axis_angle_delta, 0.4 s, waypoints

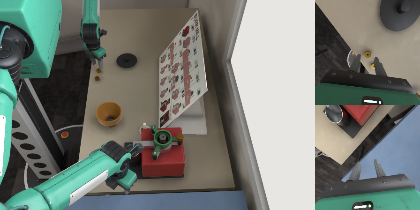R 351 -406 922, 0 -1 -100, 81 -58 1, 41. L 190 302 792, -1 -1 -100, 76 -65 0, 41. Base. Camera 456 -803 1887, 2 61 -79, 100 -3 0

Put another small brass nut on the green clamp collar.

right position: 0.0 0.0 0.0
left position: 0.1 0.0 -3.8; rotation: 0.34 0.81 -0.47 0.1
base: 0.0 0.0 0.0
